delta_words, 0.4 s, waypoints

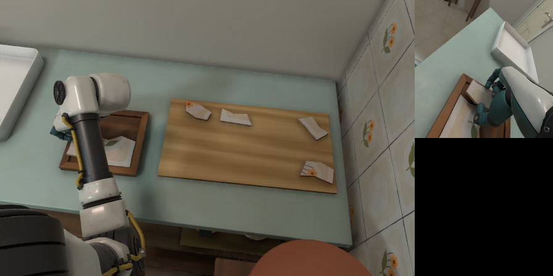R -277 733 432, 0 100 1, -99 0 14, 22, tips 17 21 107, 17 71 108, 6 45 63, -10 42 56, -22 41 52. Base. Camera 779, 4 85 52, 100 -4 0

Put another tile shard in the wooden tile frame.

R left 6 down 15 ccw 4 close 15t500510497i501491496m500500500r500500500l501500500 B500500500
